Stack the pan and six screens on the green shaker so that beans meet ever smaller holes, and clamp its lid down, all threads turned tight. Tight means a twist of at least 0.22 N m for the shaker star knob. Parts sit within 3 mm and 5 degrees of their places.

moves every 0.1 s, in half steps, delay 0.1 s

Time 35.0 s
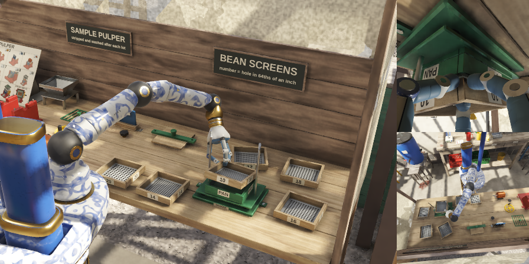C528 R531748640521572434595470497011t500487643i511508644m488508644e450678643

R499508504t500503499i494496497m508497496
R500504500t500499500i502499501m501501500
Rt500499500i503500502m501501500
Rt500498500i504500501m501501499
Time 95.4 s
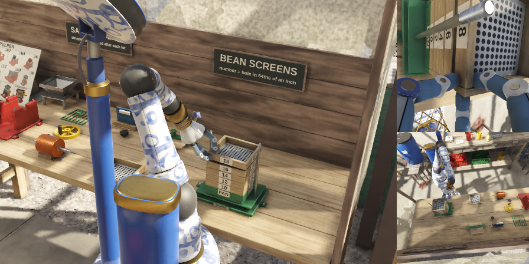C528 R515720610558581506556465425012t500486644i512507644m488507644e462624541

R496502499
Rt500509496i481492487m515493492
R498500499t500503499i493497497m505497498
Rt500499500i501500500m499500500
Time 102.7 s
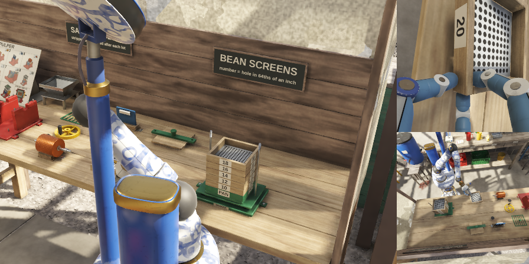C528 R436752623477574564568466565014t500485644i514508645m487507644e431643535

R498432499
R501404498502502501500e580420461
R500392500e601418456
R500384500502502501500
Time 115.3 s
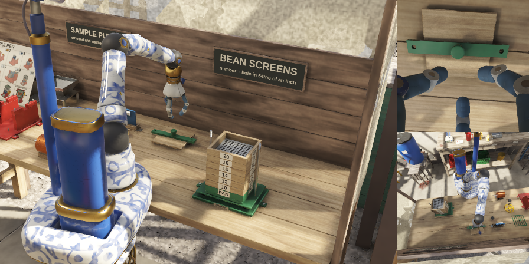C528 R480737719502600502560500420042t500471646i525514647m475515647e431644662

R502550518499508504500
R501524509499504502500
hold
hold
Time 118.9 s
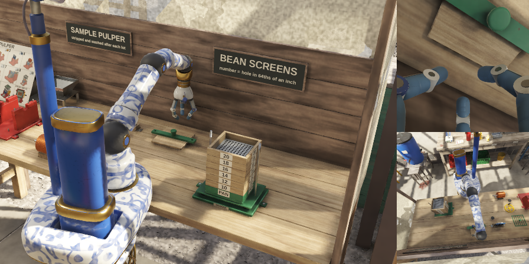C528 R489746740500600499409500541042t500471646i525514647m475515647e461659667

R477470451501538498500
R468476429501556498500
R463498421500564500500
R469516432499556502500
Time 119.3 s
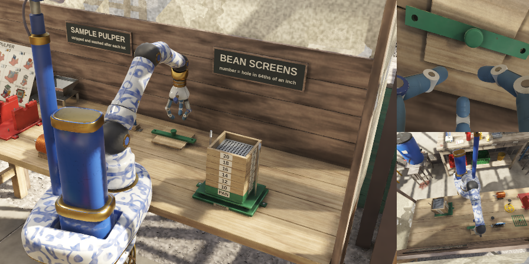C528 R483743727501600501429500570042t500471646i525514647m475515647e455644658

R478524454497538501500
R490518475497520501500
hold
R501500498500502500500
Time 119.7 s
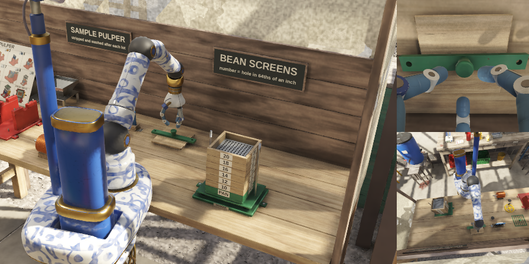C528 R480746721500600500443500582042t500471646i525514647m475515647e453640656

hold
hold
R497520501498498499500
R495540502498496499500
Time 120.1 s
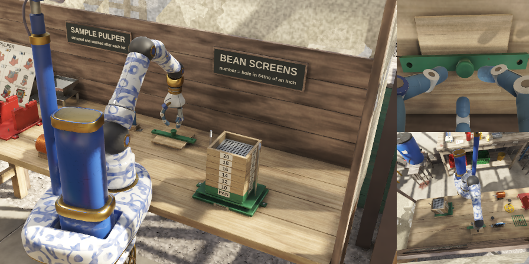C528 R480747721500600500443500582042t500471646i525514647m475515647e453641657

R495548502
R497542501
R498538499
R498534499
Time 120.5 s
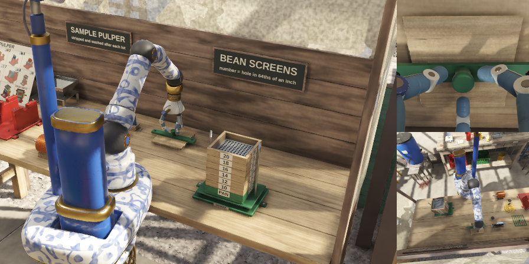C528 R479757721500600499442501581042t500471646i525514647m475515647e454645660

R500520500
hold
Rt500505500i495497500m505497499
Rt500510500i491495500m510494499
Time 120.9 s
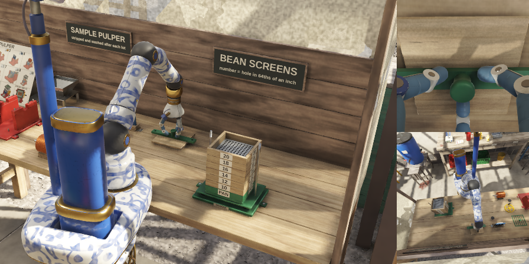C528 R479759721500600499442501581041t500472646i525514646m476514647e454646661

Rt500505499i493496498m507495498
Rt500515494i480489490m519489490
Rt500523488i471483481m529483481
Rt500523488i472484481m528484481
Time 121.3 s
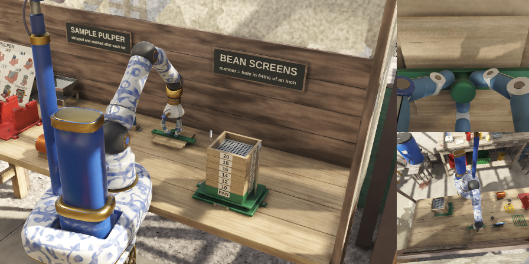C528 R479759721500600499442501581016t500483643i514508643m486507643e454647661

Ri474486482m526486482
Rt500519490
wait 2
R500494500
R500486500
R500472500
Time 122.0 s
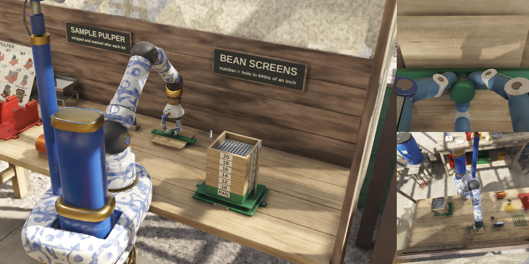C528 R479758721500600499442501581015t500483644i514507643m487507643e454646661

R500458500
R500452500
R500456500
R500468500
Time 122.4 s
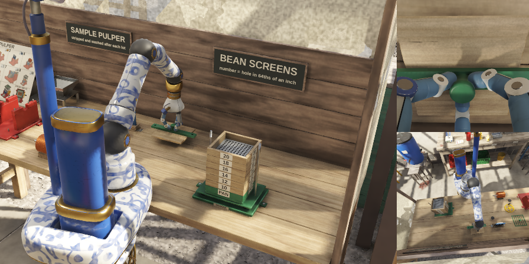C528 R479750721500600500442501581015t500483644i514507643m487507643e453642658

R500484500
hold
hold
hold
R506478479
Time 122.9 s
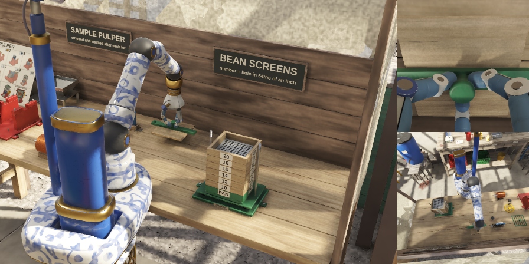C528 R479748721500600500442501581015t500483644i514507643m487507643e453642657

R514458456
R521438435
R525430426
R524426422
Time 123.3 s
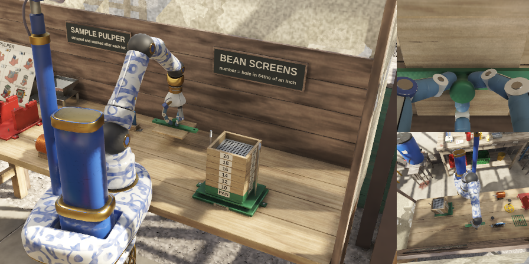C528 R481741713500600500442500581015t500483644i514507643m487507643e453635650

R525424418498502499500
R525424418
R527424420
R527424420
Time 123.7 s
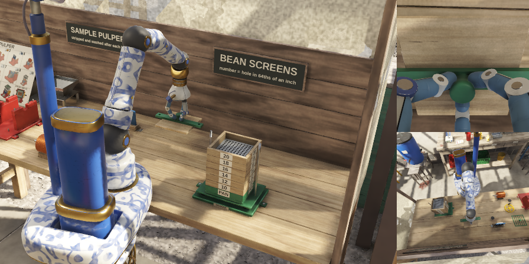C528 R487724695501600500443500582015t500483644i514507643m487507643e449622630

R527424420
R527424420
R526426422499502502500t500519489i474487482m526488482
R527428418
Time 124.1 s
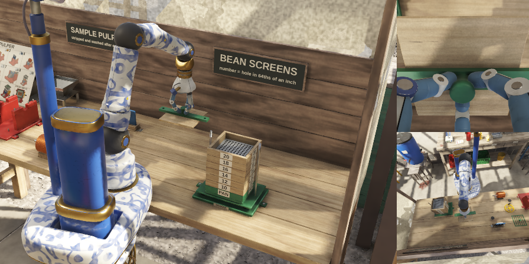C528 R492708678500600500443500582015t500483644i514507643m487507643e445617616

R529432415498502499500
R530436411
R530446406
R533458403
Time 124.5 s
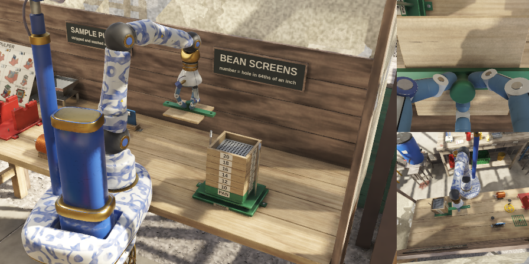C528 R498695660500600500444500583015t500484644i514508644m487508644e439614604

R535466398497502501500
R533476397
R536486396
R536496394
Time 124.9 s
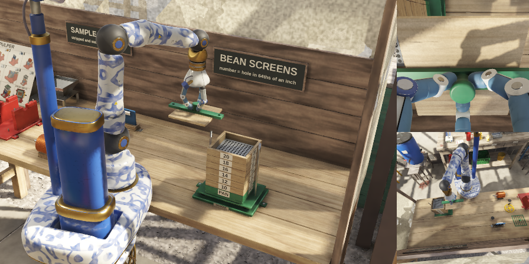C528 R505689639500600500445500583015t500484644i514508644m487508644e436614596

R536504394498502499500
R534510395
R534512395
R536514396
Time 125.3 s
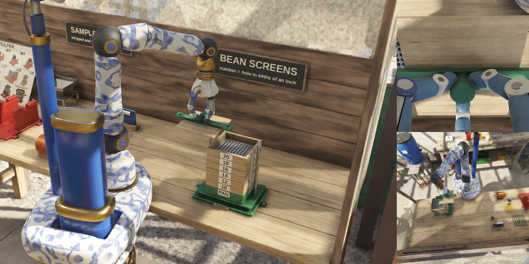C528 R512690617500600499445500584015t500484644i514508644m487508644e435614594

R536514396
R535514398499502497500
R533512403
R528510423
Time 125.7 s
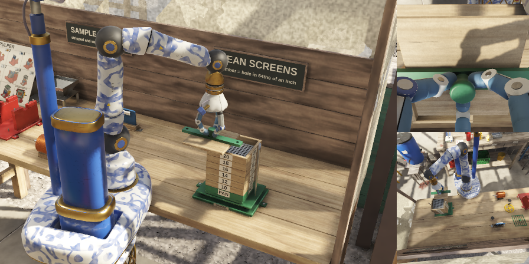C528 R517693598500600499446500584015t500484644i514508644m487508644e438614595

R519508447
R510502472
hold
hold
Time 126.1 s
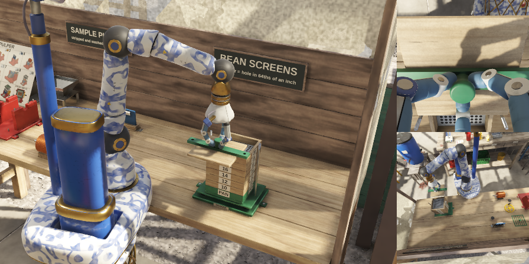C528 R522695586500600499446501584015t500484644i514508644m487508644e442614597

hold
hold
R514500526
R528500553
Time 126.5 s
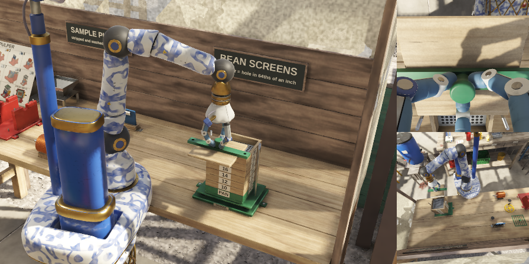C528 R522695586500600498446502584015t500484644i514508644m487508644e442614597

R542502579
R548500590502500501500
R549500594
R546502589
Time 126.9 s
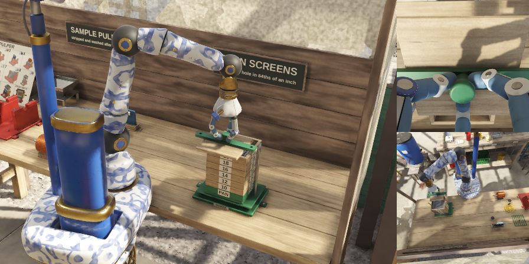C528 R531695603500600499446501584015t500484644i514508644m487508644e452616606

R536510570
R525516549
R511510523
R504502506
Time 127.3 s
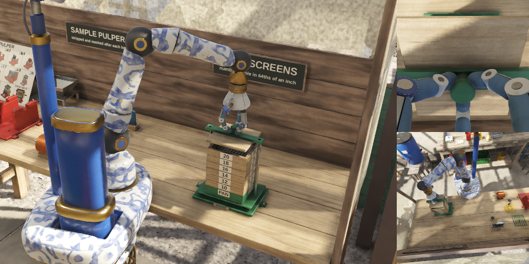C528 R537698615500600499446501584015t500484644i514508644m487508644e458619611

R501498498500500500500
hold
hold
Ri473487482
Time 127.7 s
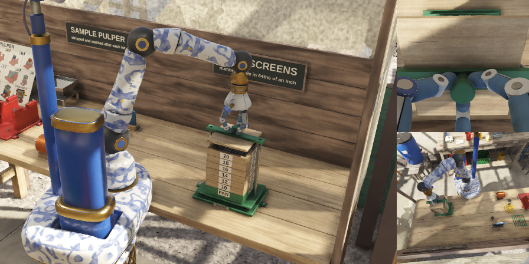C528 R538698616500600499446501584015t500484644i514508644m487508644e458619611

R498504499
R498508499
R497508501
R497506501
R496504499
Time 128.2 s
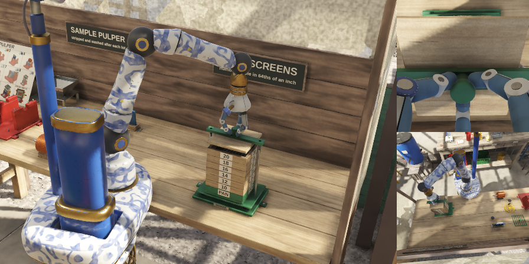C528 R538700616500600499446501584015t500484644i513508644m487508644e458619612

R497504497
R499504496
R503506497t500518490i473487480m526487481
R505504498
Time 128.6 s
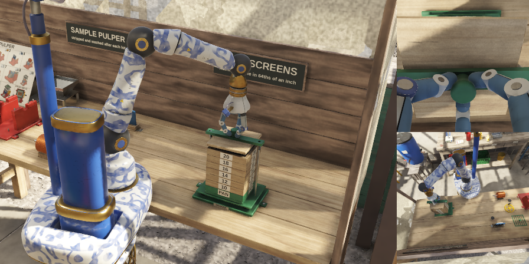C528 R537701615500600499446501584015t500484643i514509644m487508644e458619612

R506502502
R505504504
R504504506
R501504504t500516491i472485479
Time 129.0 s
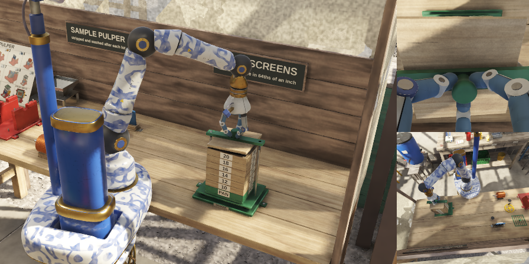C528 R538702616500600499446501584015t500485643i514509644m487508644e459619612

R497504503
R494502500
R494502498
R498504495
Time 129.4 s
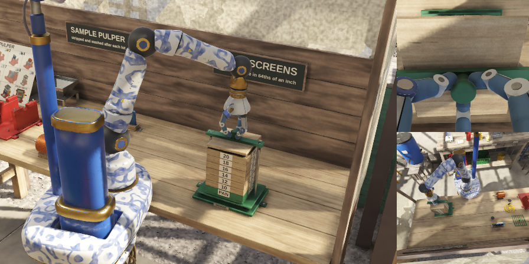C528 R538703616500600499446501584015t500484643i513508644m487508644e459619612

R499506496
hold
R501500498500500500500
hold
hold
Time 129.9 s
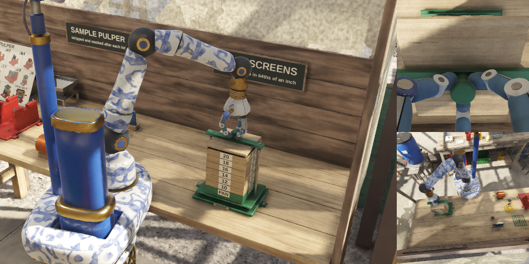C528 R538703616500600499446501584015t500484643i513508644m487508644e459619612

R498502499
R500504500
hold
R496504501
R494504498
R495506496
R498506495500500500500
R500504494
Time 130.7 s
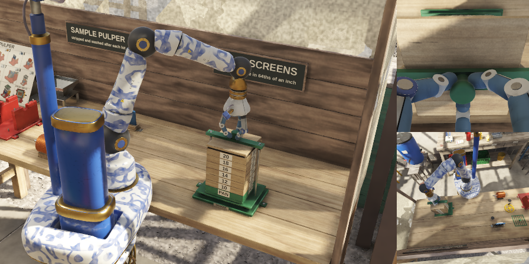C528 R538703616501600499445501584015t500484643i513508644m487508644e459619612

R502504494
R503506497
R503502499
R499502502
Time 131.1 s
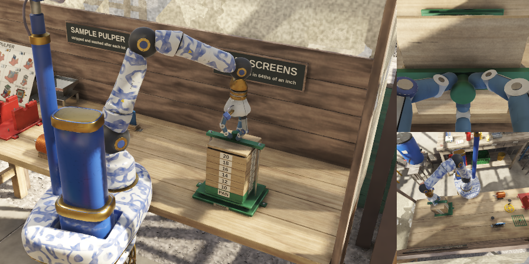C528 R538704616500600499445501584015t500484643i513508644m487508644e459619612

R497502501
R496502499
R497502497
hold
hold
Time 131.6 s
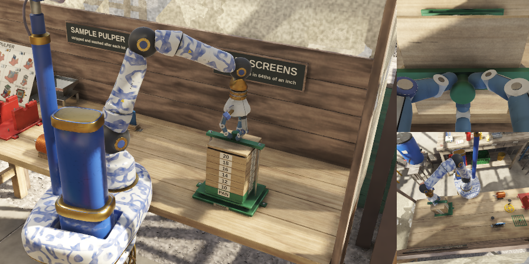C528 R538704616501600499445501584015t500484643i513508644m487508644e459619612

R498504499t500517491i473487480m527486480
hold
R497502501
R495504502
R494504500
R492502497
R492502493
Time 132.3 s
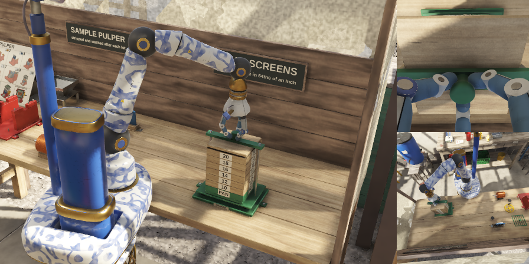C528 R538704616501600499445501584015t500484644i513508643m487508644e459619612

R495504490
R499504491
R503502492499502502500
R505502493
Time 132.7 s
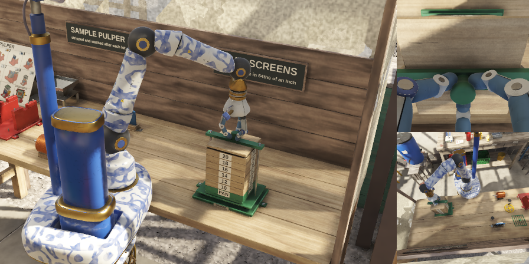C528 R538704616500600499445501584015t500485643i513509643m486509644e459619612

R505504498
R504504501t500515492i473486480m528485479
R502500505
R500500506
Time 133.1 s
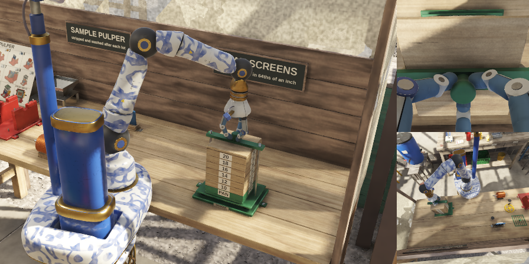C528 R538705616500600499446501584015t500484644i513508644m487508644e460620613

R496502505
R492502504
R491502501
R493502495
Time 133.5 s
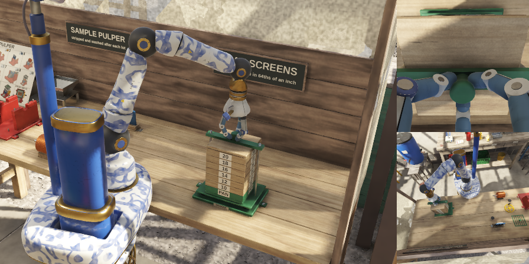C528 R538705616500600499446501584015t500483644i513508643m487507644e459619612

R494504494
R496504492
R500504494
R502502494
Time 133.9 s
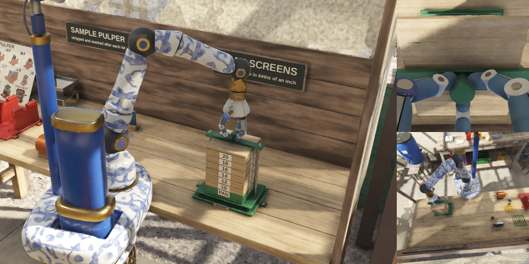C528 R538705616500600499446501584015t500484644i513508643m487508644e459619612

R501502498
hold
hold
R501498498500500500500
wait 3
R500498500
hold
